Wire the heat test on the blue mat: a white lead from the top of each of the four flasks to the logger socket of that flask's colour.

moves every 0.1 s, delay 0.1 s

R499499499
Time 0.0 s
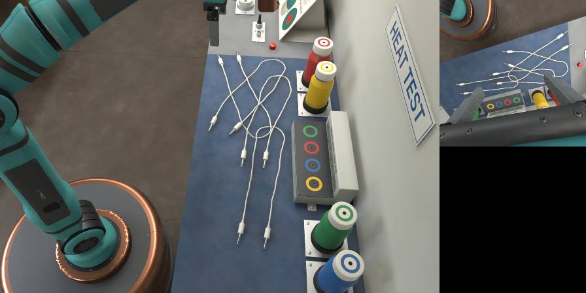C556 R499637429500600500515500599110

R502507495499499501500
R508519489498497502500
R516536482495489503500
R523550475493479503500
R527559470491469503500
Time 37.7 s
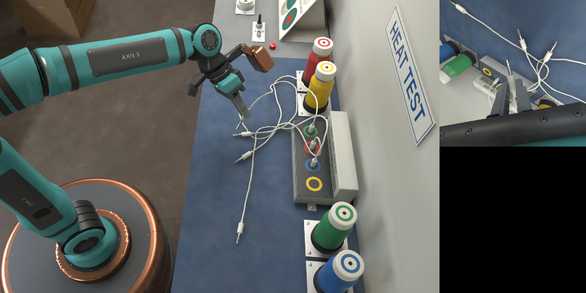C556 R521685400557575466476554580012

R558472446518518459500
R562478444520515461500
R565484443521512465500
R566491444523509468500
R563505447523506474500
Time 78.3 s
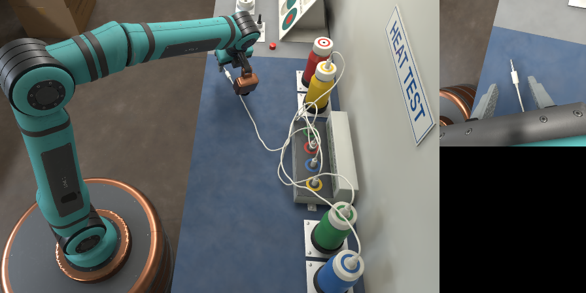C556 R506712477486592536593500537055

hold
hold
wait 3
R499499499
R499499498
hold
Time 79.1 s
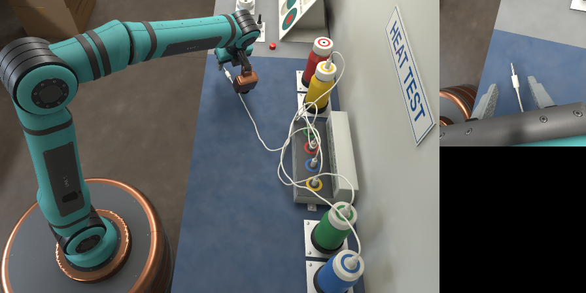C556 R506712478485592536593501537055

R499498498
hold
hold
R500508500500500500473
R500517500
R500525500
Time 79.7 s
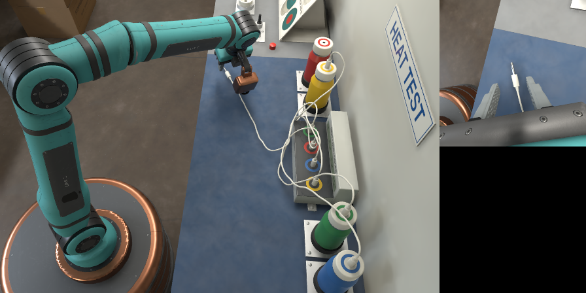C556 R506714478485592536593501537028

R500527500
R500525500501501499500
R500520500
R500513500
hold
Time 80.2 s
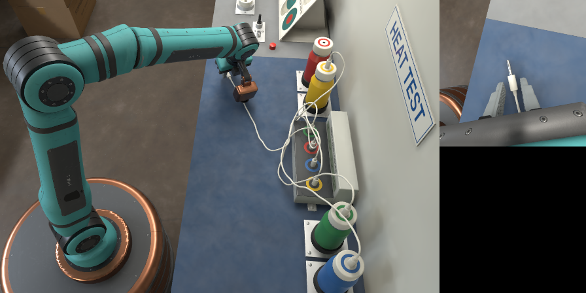C556 R506724478486592537593500537028

hold
R499499499500500500472
R499499499
hold
hold
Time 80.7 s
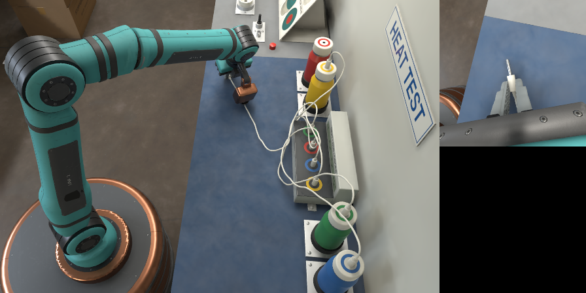C556 R506724478486592537593500537012

hold
hold
hold
R500482499500499498500
R503464499500498496500
R512446498498494486500
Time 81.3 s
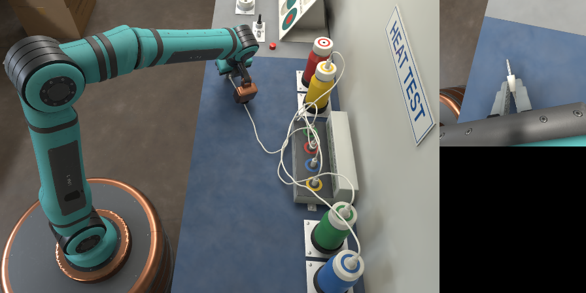C556 R507721478487592537593499537012

R521437497494489477500
R530435496490484468500
R536438495487482464500
R539440495485481462500
R541440494483481461500
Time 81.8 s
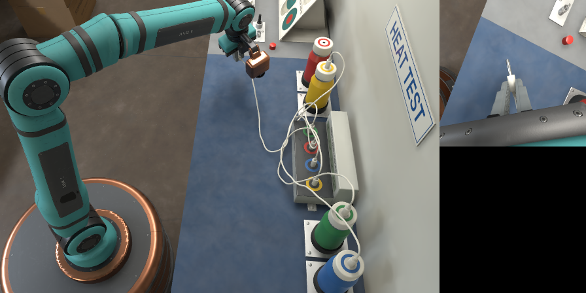C556 R518698476516596525578472556012

R543440495482481461500
R546440495480482461500
R551443494478483462500
R556445494476484463500
R561450494474484464500
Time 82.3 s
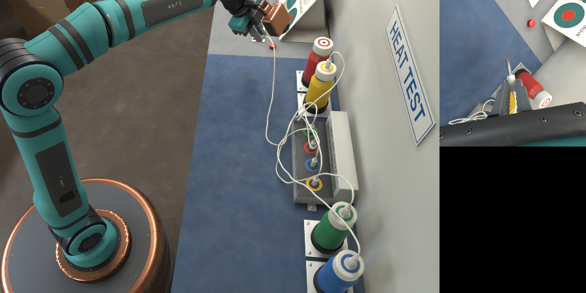C556 R536676474557582509543461581012

R566455493472485465500
R570461493469486466500
R573467493468487468500
R576478493469489473500
R575490493473492478500
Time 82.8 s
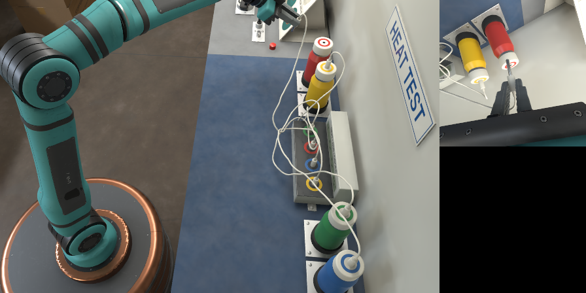C556 R563662472585552496514485598012

R561508494481495485500
R543521496
R523521497
hold
hold
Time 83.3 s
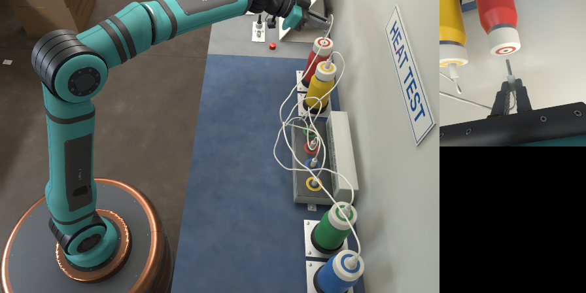C556 R580667470592539492509500600012

hold
hold
hold
R499499499
R499500499
R500502500
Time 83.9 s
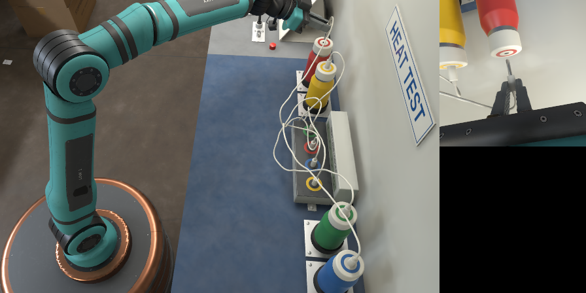C556 R580667470592539492509500600012

R501505500
R501507500
R500508499
R499508499
R498509499
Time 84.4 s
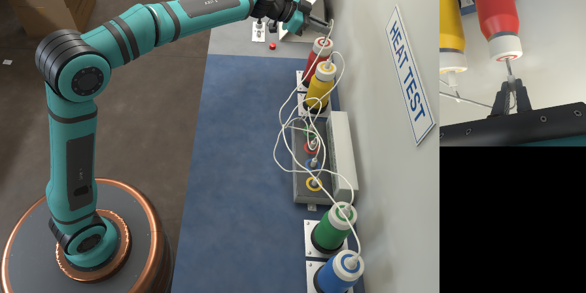C556 R581671470592539492509500600012

R499510499
R499511499
R499511499
R499511499
R499512499500500501500
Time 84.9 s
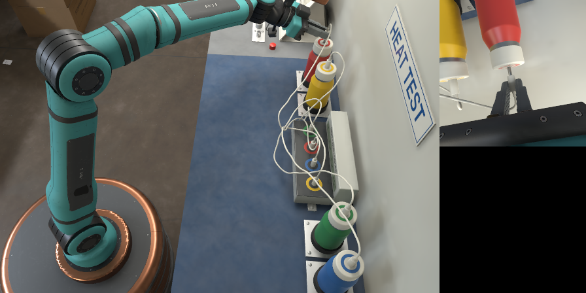C556 R581675470592539492509500600012

R499512499
R499515499
R499516499
R499513499
hold
